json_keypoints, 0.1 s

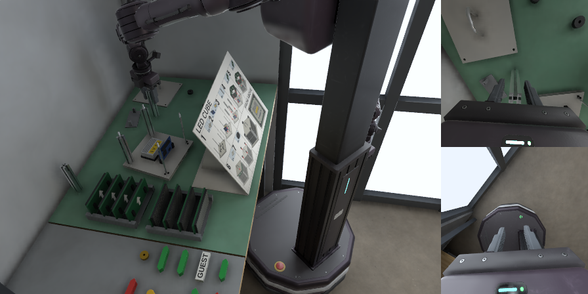R -40 -259 591, 0 0 -100, -100 0 0, 40. L 543 329 912, 0 -1 -100, -95 -30 0, 42. Base. Camera -521 695 1724, 59 -37 -72, -59 -80 -8
{"right": {"points": [-39.7, -258.4, 711.5, -10.1, -258.7, 591.4, -70.2, -258.7, 591.6]}, "left": {"points": [543.2, 330.0, 1032.0, 513.4, 320.0, 912.1, 572.5, 338.6, 911.9]}, "base": [0.0, 0.0, 0.000]}

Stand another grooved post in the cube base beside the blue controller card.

{"right": {"points": [-39.9, -258.2, 711.5, -10.2, -258.6, 591.4, -70.4, -258.6, 591.6]}, "left": {"points": [542.6, 329.8, 1032.0, 531.8, 325.9, 912.0, 552.7, 332.5, 911.9]}}
